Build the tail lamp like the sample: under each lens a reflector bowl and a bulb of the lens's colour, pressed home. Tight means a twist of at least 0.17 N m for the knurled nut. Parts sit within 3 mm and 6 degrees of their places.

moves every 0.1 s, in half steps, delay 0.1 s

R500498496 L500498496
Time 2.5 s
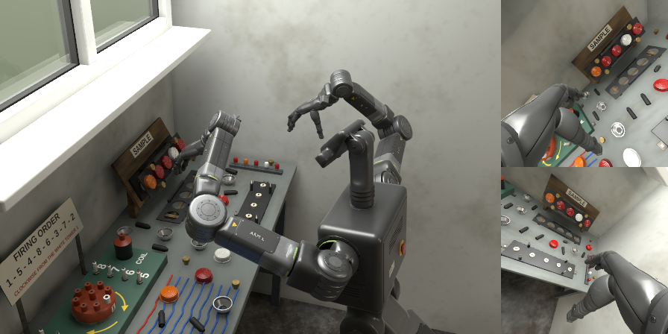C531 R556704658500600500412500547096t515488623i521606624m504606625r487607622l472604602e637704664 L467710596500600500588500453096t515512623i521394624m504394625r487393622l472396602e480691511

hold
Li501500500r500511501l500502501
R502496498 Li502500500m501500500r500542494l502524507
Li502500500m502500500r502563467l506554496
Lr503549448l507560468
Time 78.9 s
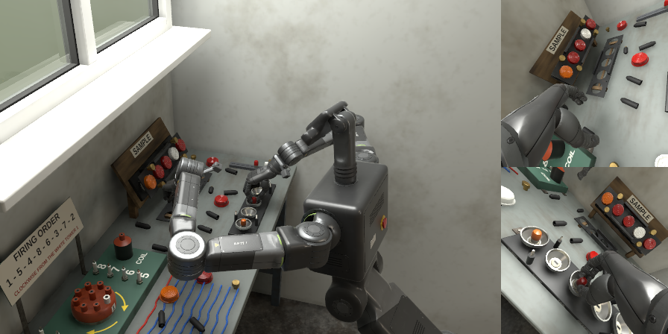C531 R514771651491600499400491500008t515536623i524561625m504558625r489543556l478542551e606720699 L453744599500600500553500415074t515498624i524409625m506409625r490460566l479461560e469713501

R500494500
R500492500e498490500
hold
hold
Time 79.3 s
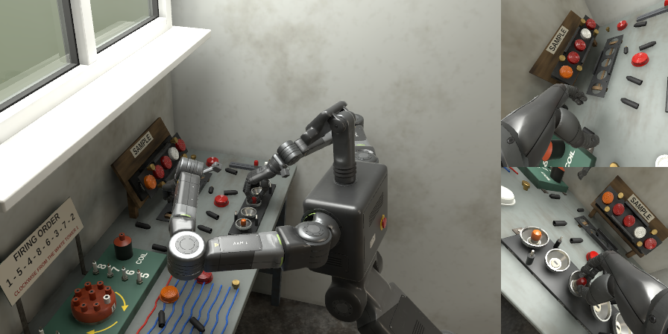C531 R514770652492600499400492500008t515536623i524561625m504558625r489543556l478542551e605719699 L453744599500600500553500415074t515498624i524409625m506409625r490460566l479461560e469712501

hold
R500494500t502520492i498489496m501490495
R500496500t501507498i499496499m501497499
Rt500499500i500501500m500501500
R500492498t500499500i500501500m499501500
R500482498t500499500i500502500m499502500
R502474500t500499500i500502500m499502500
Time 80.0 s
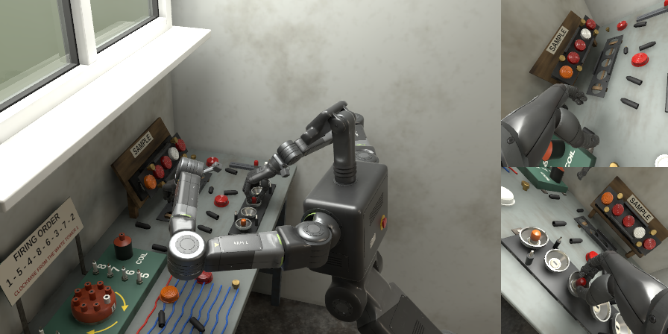C531 R513770652492600499400492500013t515533624i524563625m505559625r489543556l478542551e605719699 L453744599500600500553500415074t515498624i524409625m506409625r490460566l479461560e469712501

R504466510498510498500t500495500i500506500m500507500r500499501l500499501
R507464522498522498500t500493500i500506500m501508500r500500503l501498504
R509472536498532498500t500494500i500503500m502507500r500498506l500499503
R511484544498536498500t500496500r500499503l501498505
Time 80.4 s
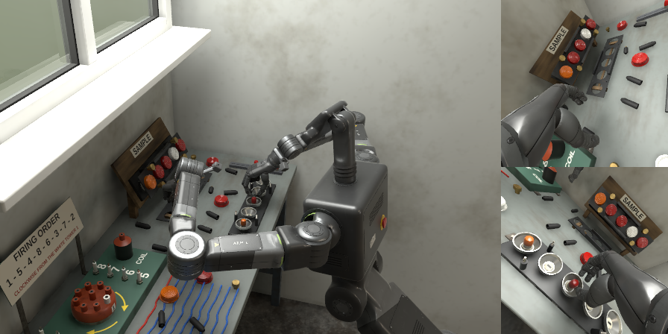C531 R514764654492600499401492507023t515529624i524568625m504565625r490542557l478541552e606717699 L453744599500600500553500415074t515498624i524409625m506409625r490460566l479461560e469712501

R510492552498540498500r501497504l500500503
R510494552498540498500r501498504l500500503
R512496552498540498500r500499503l500500502
R512496552498540498500r500501503l501499502
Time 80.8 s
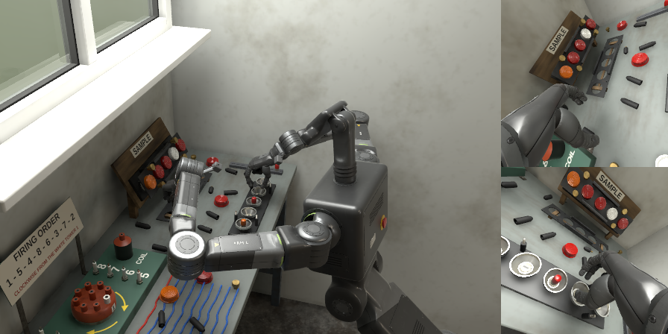C531 R516762664493600499406494533029t515525624i524569625m506569625r490539563l478540557e609716699 L453744599500600500553500415074t515498624i524409625m506409625r490460566l479461560e469712501

R512498552498540498500
R510498552500540498500
R510498552500540498500
R510496552498540498500
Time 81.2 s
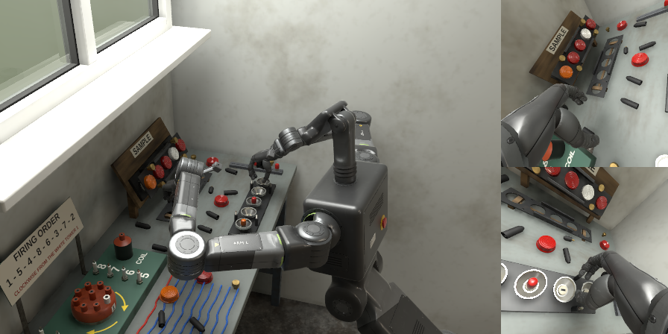C531 R518761675494600499419496558029t515525624i524569625m506569625r490540566l479539559e611716699 L453744599500600500553500415074t515498624i524409625m506409625r490460566l479461560e469712501

R511498550498540498500
R512498552500540498500e490492500
R511498550500540496500
R511496550500540498500
